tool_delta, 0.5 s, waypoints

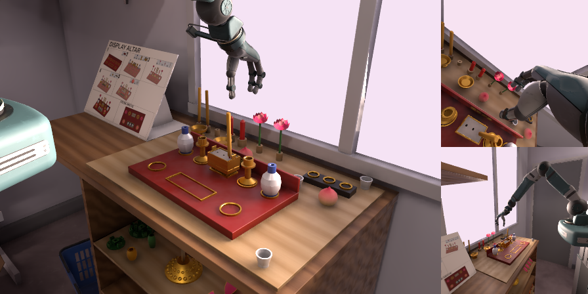R 58 269 924, -1 100 2, 74 0 67, 58, tips 15 10 125, 24 83 125, 6 83 125. Base. Camera 509, 0 42 91, 100 -1 0

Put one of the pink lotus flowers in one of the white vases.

R542623584500497490501t500499500i500501500m500500500 B500500500
